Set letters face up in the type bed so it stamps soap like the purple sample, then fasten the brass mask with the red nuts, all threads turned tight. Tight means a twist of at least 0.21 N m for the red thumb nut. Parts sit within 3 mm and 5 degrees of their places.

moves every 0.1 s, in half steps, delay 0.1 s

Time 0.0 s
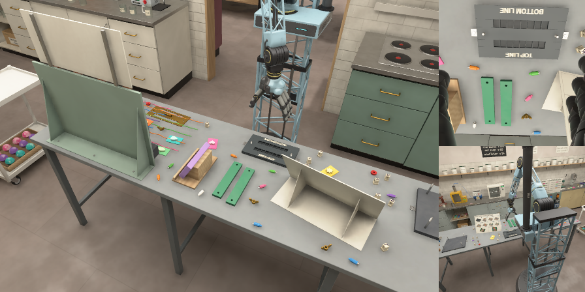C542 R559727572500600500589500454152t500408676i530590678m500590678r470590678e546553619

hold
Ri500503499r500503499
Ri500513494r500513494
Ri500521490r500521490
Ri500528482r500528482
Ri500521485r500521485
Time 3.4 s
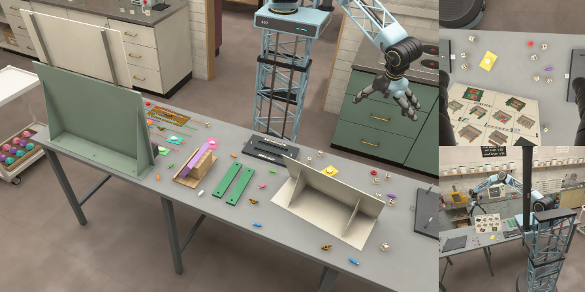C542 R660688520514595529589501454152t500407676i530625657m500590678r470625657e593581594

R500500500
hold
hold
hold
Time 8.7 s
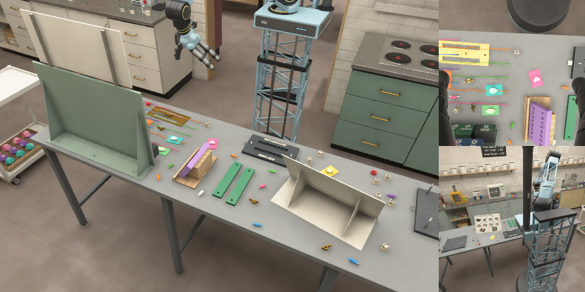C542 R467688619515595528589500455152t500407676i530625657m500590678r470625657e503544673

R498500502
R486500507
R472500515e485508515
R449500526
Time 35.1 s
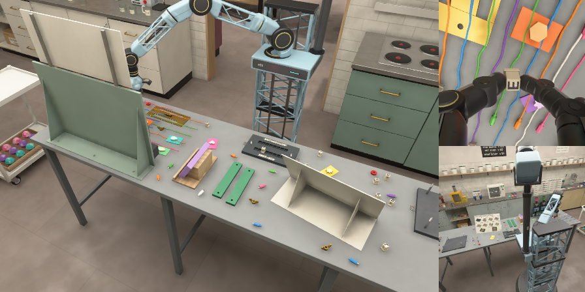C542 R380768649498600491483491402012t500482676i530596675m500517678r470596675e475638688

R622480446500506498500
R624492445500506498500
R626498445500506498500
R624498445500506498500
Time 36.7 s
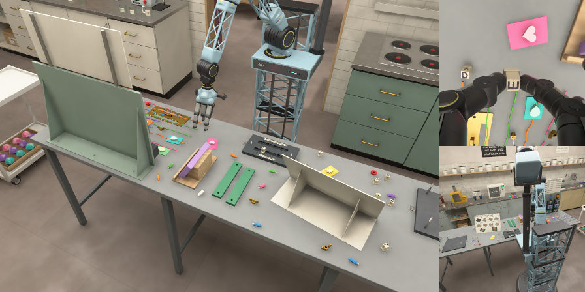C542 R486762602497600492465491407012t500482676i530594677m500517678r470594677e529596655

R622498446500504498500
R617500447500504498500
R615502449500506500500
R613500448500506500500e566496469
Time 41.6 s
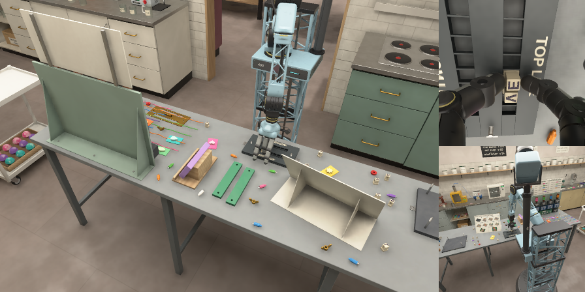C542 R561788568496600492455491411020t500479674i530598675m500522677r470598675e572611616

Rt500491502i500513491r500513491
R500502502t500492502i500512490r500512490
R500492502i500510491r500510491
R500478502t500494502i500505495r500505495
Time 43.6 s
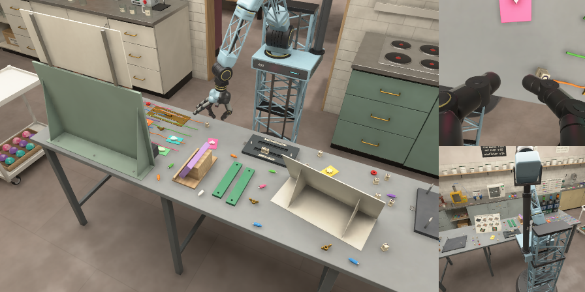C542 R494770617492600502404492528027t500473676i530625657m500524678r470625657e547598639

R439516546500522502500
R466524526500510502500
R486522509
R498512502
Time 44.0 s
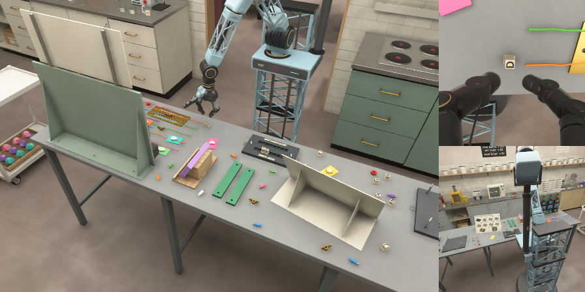C542 R480773628493600503412492547027t500473676i530625657m500524678r470625657e537602640

R500502500
hold
hold
hold
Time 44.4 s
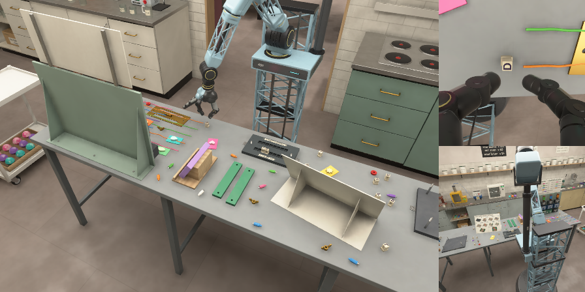C542 R479775628492600504412491547027t500473676i530625657m500524678r470625657e536603639

hold
R502500500
hold
hold
hold
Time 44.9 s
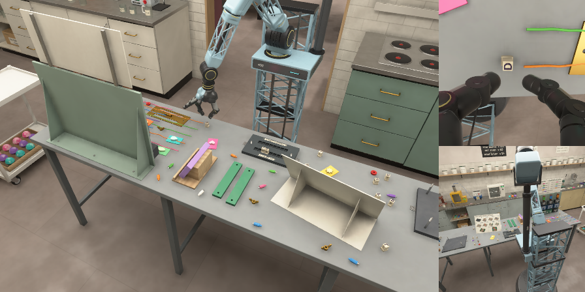C542 R479775628492600504412491547027t500473676i530625657m500524678r470625657e536603639

R502524498500498500500
R502546498
R502556500
R500548500
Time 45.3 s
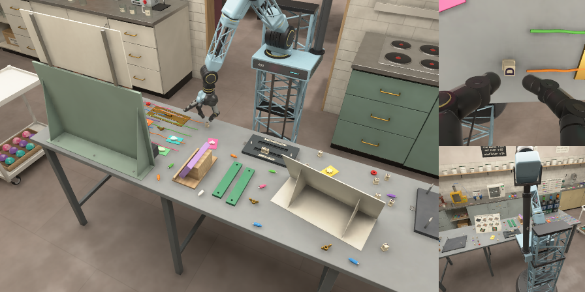C542 R480781628492600504412491546027t500473676i530625657m500524678r470625657e533606637

R502538502
R500528500500498500500
R500518502
R500510500
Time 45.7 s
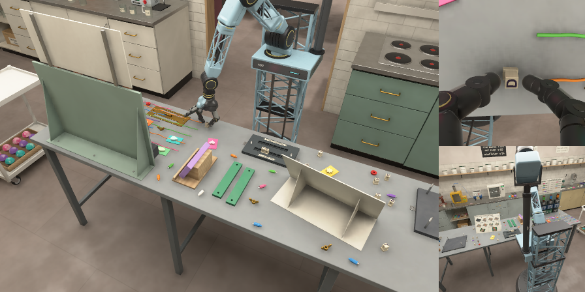C542 R480789628492600504411491545027t500473676i530625657m500524678r470625657e527612635

hold
R500502500
hold
hold
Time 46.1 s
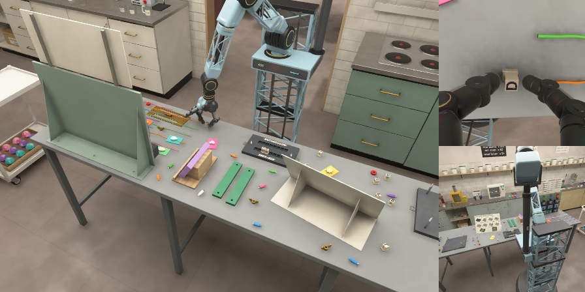C542 R480790628492600504411491545027t500473676i530625657m500524678r470625657e526613634

Rt500501500m500498500
Rt500505500m500494500
hold
Rt500505500m500494500
Rt500505500m500494500
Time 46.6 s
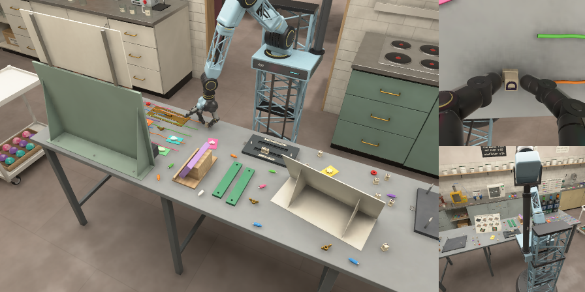C542 R480790628492600504411491545020t500476676i530625657m500520678r470625657e526613634

Rt500505500m500494500
Rt500501500m500498499
Rt500502499i500498502m500494497r500498502
Rt500505497i500493506m500490495r500493506
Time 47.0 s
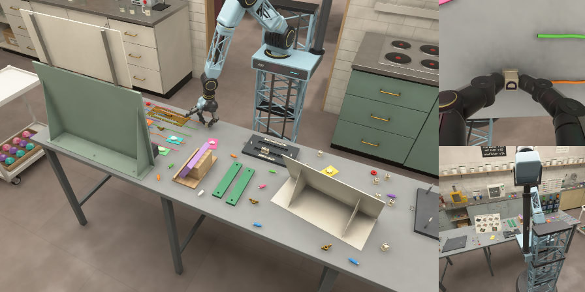C542 R480790628492600504411491545014t500479676i530625657m500517679r470625657e526613634

Rt500507497m500488495
Ri500493506r500493506
Rt500507498i500492506r500492506
Ri500492506r500492506
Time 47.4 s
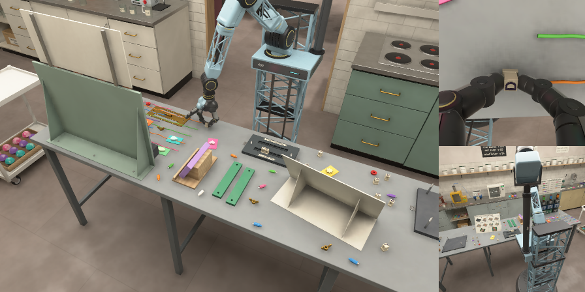C542 R480790628492600504411491545012t500479675i530618663m500515678r470618663e526613634

Ri500492506r500492506
Ri500492505r500492505
R502496500
R502484500
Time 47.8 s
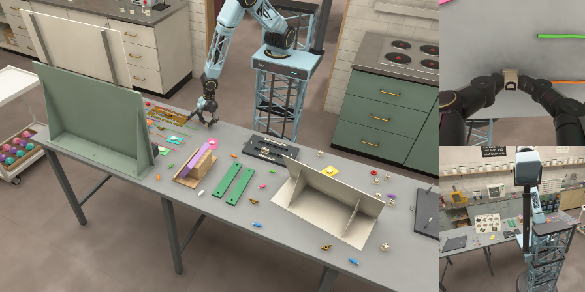C542 R480790628492600504411491545012t500480676i530608670m500515678r470608670e526613634

R502466498i500496502r500495502
R512444490500496500500i500494503r500494503
R529430480500488500500
R558436459500470500500t500507497i500495503r500494503
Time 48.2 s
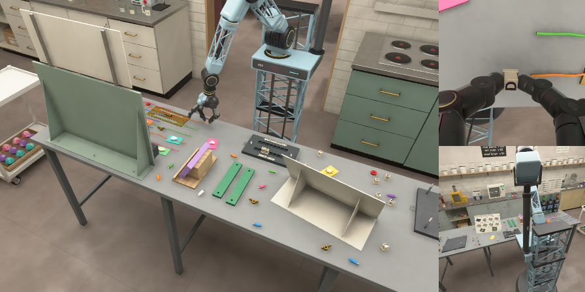C542 R482781627492600503410491543012t500480676i530602673m500515678r470601673e531608636

R584452440500456498500i500495502r500495502
R601472429502448498500
R604484426502444500500i500498501r500497501
R606494424500442500500i500498501
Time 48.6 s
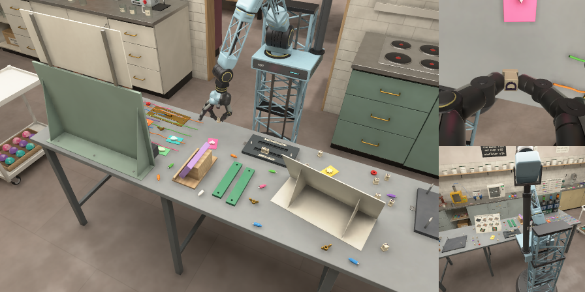C542 R500772614491600501401491512012t500480675i530596676m500515678r470596676e547598638

R606498424500444498500
R606500424500444498500
R606500422500444498500
R606500424498444498500
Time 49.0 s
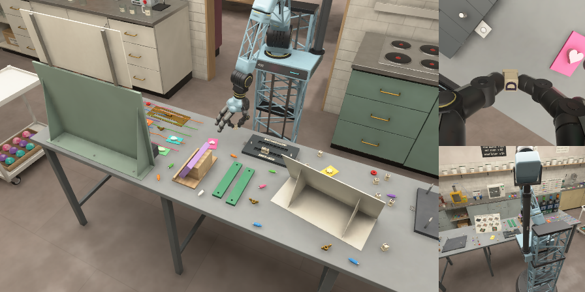C542 R523771597492600498405491469012t500480675i530595676m500515678r470595676e560597634

R606500424498444498500
R606500424500444498500
R606502424500444498500
R604504426498446498500
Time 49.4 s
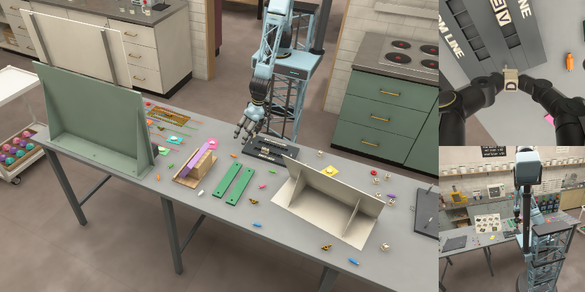C542 R546771580494600495426492433012t500480675i530595676m500515678r470595676e571598630

R601508427498448498500
R589514437500460500500
R572520448500476500500
R545528469498490498500
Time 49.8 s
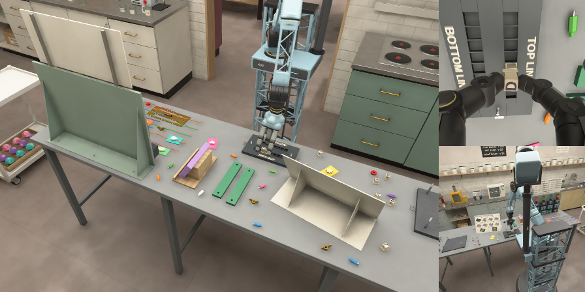C542 R566774566496600494452493412012t500480675i530595676m500515678r470595676e579602625

R519530486498496498500
R503520497
hold
hold
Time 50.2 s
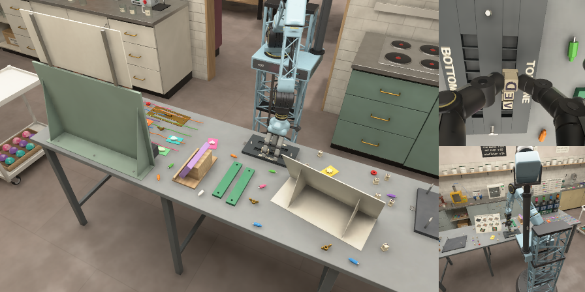C542 R571779563497600494455493411012t500480675i530595677m500515678r470595676e581606620

hold
hold
hold
R498512502500498500500
R498524500
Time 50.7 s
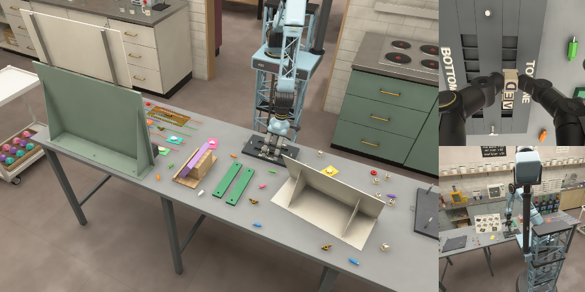C542 R571778563497600493455493411012t500480675i530595677m500515678r470595676e581606620

R498528500500498500500
R500520500
R500514500
R500512500
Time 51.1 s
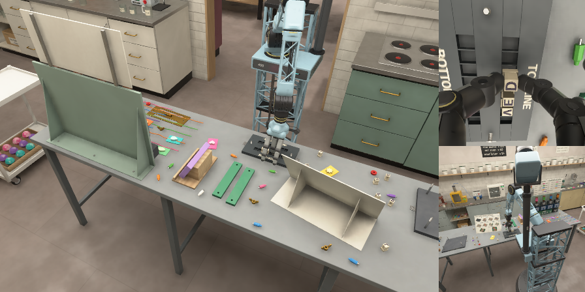C542 R570783563497600493457493410012t500480675i530595677m500515678r470595676e580610616

R500510500
R500508502
R500506502
R500508500
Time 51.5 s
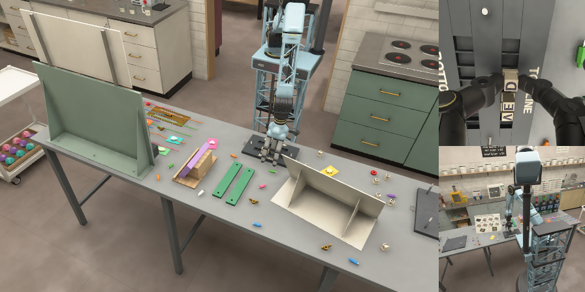C542 R570786563497600493457493410012t500480675i530595677m500515678r470595676e580611615

R500510498
R500510500
hold
hold
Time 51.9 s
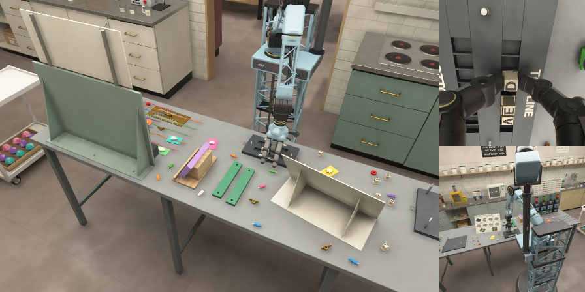C542 R571788563497600493457493410012t500480675i530595677m500515678r470595676e580613614

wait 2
Rt500504499m500495498
Rt500499500m500499500
Rm500501500
hold
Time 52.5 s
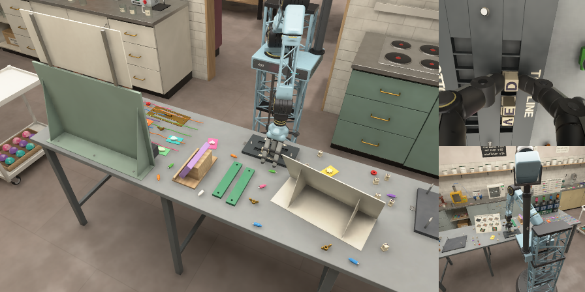C542 R571788563497600493457493410013t500480675i530595677m500516678r470595676e580613614

Rt500498500m500500499
Rm500501499
Rt500494500m500504499
Rt500493501m500504500
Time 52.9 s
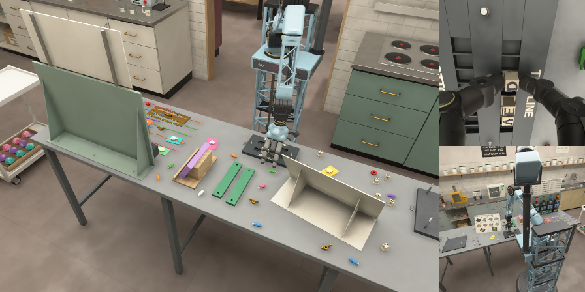C542 R570788563497600493457493410015t500479675i530595677m500518678r470595676e580613614

Rm500503500
Rt500494501
hold
hold
R500492500t500496501
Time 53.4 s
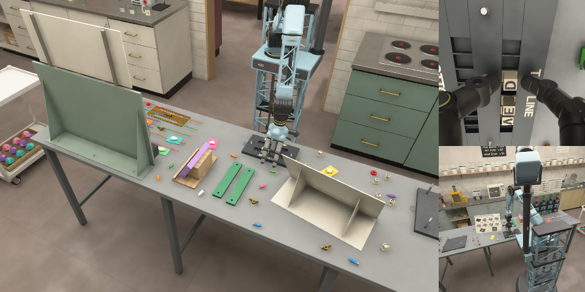C542 R570788563497600493457493410024t500474675i530595677m500521677r470595676e580613614

R500476500m500499500
R505456497500488500500t500500501i500510495m500502500r500510495
R514438493500470500500t500503500i500517491r500517491
R523438487500448500500i500521487m500502501r500517491
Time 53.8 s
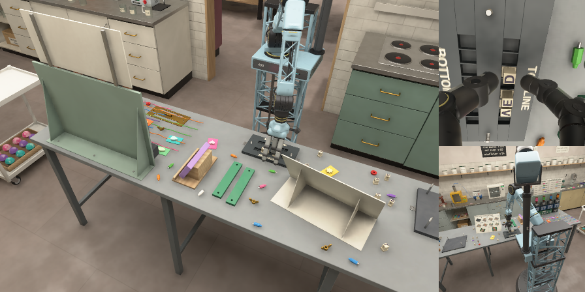C542 R571781562497600493462493408027t500471676i530599675m500522677r470599674e580609617

R535452479500428500500i500519487r500516489
R545470473500416500500r500514489
R549482472500414500500t500501500i500509493r500511491
R551488470500414498500i500505496r500508494
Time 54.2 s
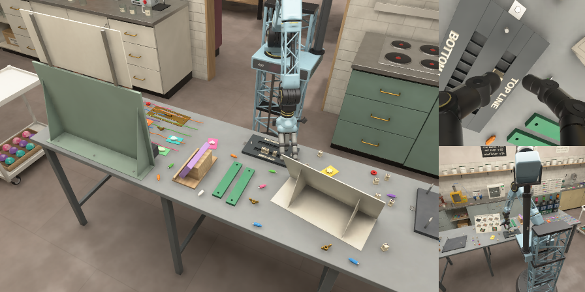C542 R580772557501600492516492402026t500474676i530620661m500523678r470619662e575604623

R552490468500414498500i500503497
R552494468500414498500
R554498468500414498500i500502498
R554500468500414498500i500504496
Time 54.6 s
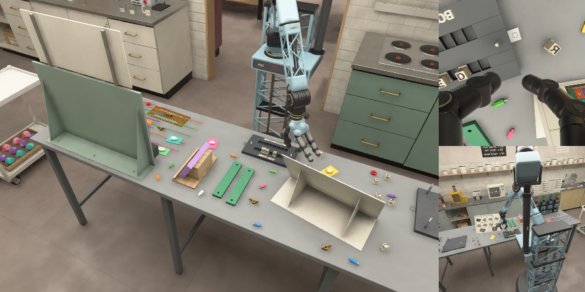C542 R591770551505600495573493432026t500474676i530621660m500523678r470625657e567607621

R554500468498416498500
R556502467498418498500
R556508467500420498500
R547516471500438498500i500503497
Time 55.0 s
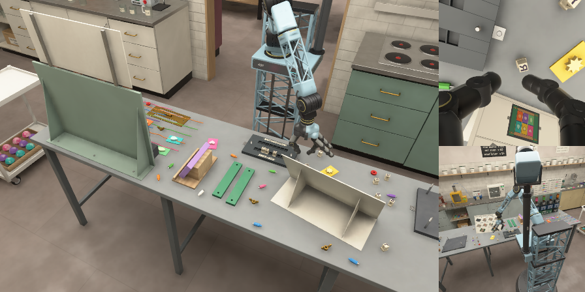C542 R603770544508600499599492488026t500474676i530622660m500523678r470624657e560615615

R528526483500468498500
R513524495498490500500
R504512499498498500500
Ri500503497
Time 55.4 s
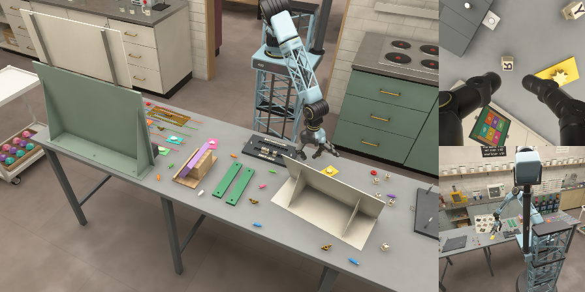C542 R609775541508600501599492511026t500474676i530621660m500523678r470624657e559623609

hold
hold
R498524500500502500500i500503497
R496548499500504500500
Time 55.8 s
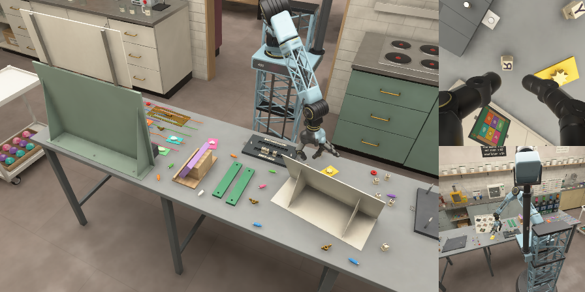C542 R609775541509600501599491510026t500474676i530620661m500523678r470624657e559623609

R498556500
R500548498i500503497
R500538502
R498528500i500503497
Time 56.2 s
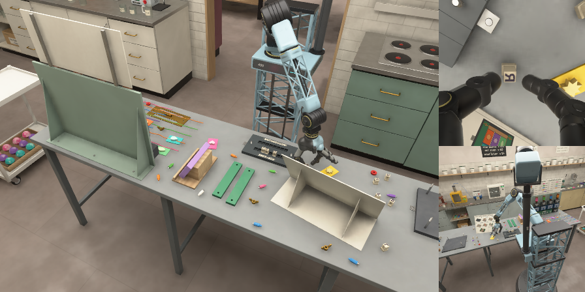C542 R608786540509600501599491509025t500474676i530618662m500523678r470624657e560629604

R500518500i500507494
R502510500i500507494
R500504500
hold
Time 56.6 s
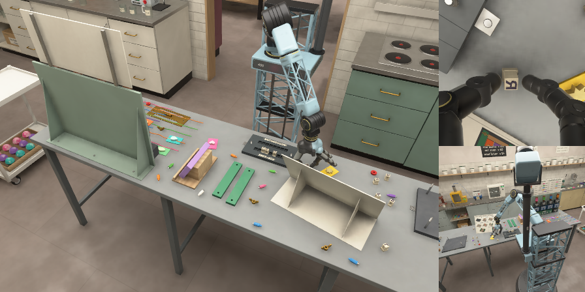C542 R608790540509600501599491509025t500474676i530623659m500523678r470624657e561632602

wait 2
Rt500503500m500496499
Rt500504501m500494500
Rt500504500
Rt500505500m500495500
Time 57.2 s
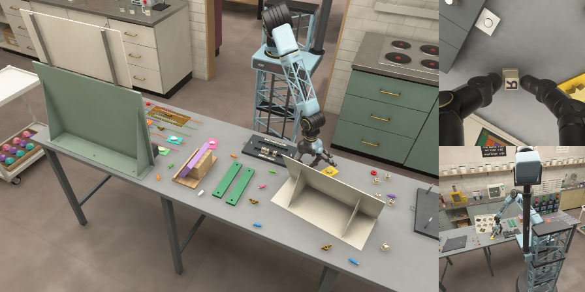C542 R608790540509600501599491509020t500477676i530625657m500520678r470624657e561632602

Rt500505500m500495500
Rt500505500m500494500
Rt500501500m500497499
Rt500504498i500498502m500493497r500498502
Rt500506497i500494505m500488495r500494505
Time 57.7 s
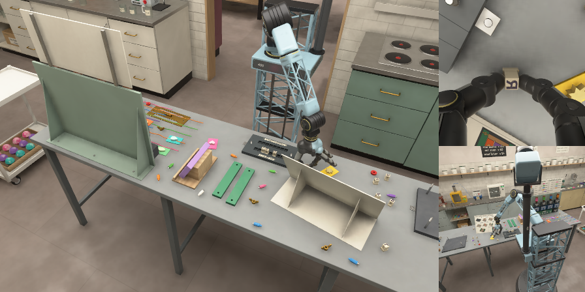C542 R608790540509600501599491509014t500479677i530625657m500517679r470624657e561632602

Rt500507497i500490508m500488495r500491508
Rt500508497m500487495r500491507
Ri500492506r500492506
Rt500508497i500492505r500492506
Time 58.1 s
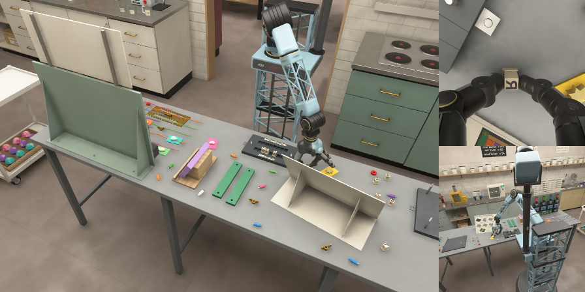C542 R608790540509600501599491509012t500480676i530616664m500515678r470615665e561632602

Ri500492505r500492505
Ri500492505r500492505
R500490500i500492505r500496503
R500474502i500492505r500494503
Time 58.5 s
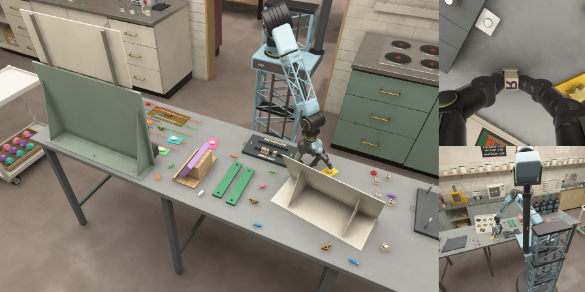C542 R608790540509600501599491509012t500480676i530606670m500515678r470606671e561632602

R500452502500514500500i500492504r500496502
R497434503500536500500r500501499
R492424507500560500500
R485426511500576500500i500496501
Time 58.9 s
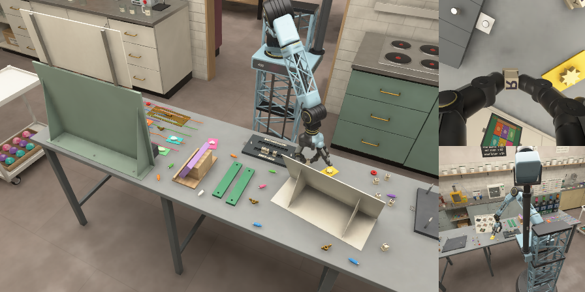C542 R608779541509600499599491491012t500480676i530598675m500515678r470599675e562625607

R474436517502584500500
R464444523502588500500
R455456529500588500500
R448470534500586500500
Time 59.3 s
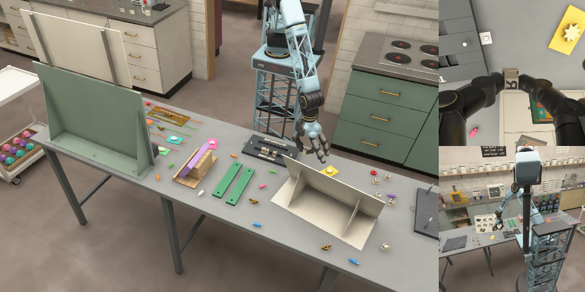C542 R602765545507600494574491434012t500480676i530594676m500515678r470603674e569610618

R443486537502586500500
R441498537502586500500
R441510537500586502500
R445524535500586502500
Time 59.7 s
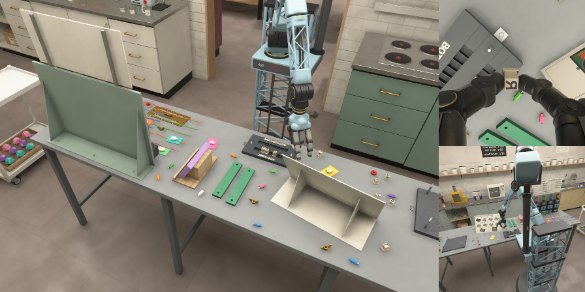C542 R589763552502600491519491402012t500480676i530594676m500515678r470603674e576601626

R455540529502584500500
R467556522502580500500
R479560512500560502500
R491552506500530502500
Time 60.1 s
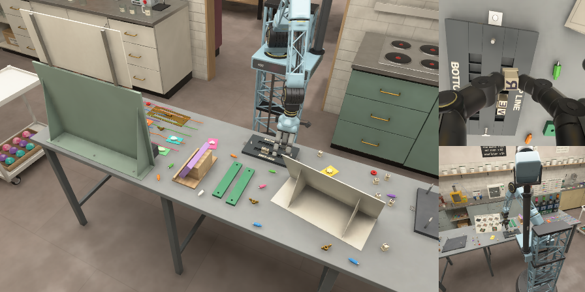C542 R580773558497600492459492409012t500480676i530594676m500515678r470603674e584603623

R497534503500508502500
R498514502
hold
hold
